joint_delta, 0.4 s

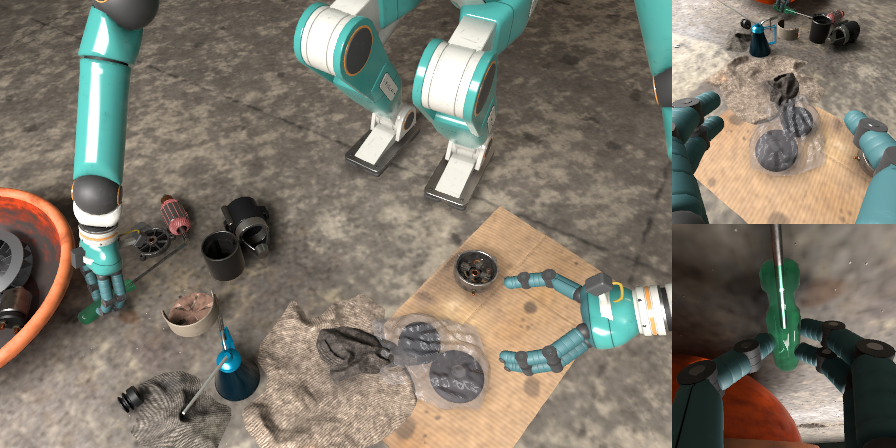R joints 83 41 -73 38 53 -26 -40, 668 -321 43, 38 -6 -92, 19 98 1, 17, tips 0 -16 144, 12 20 146, -12 16 145. L joints 28 30 28 79 95 -85 -16, 423 329 207, 30 -83 -47, -94 -34 -1, 106, tips 0 62 145, 12 -61 147, -12 -61 147. Torso joints 19. Camera 828 325 846, -51 -36 -78, -54 84 -4

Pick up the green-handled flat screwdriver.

R496553503601455458563485t500526486i500475489m500479491 L500500500500500500500501t500500500i500500500m500500500
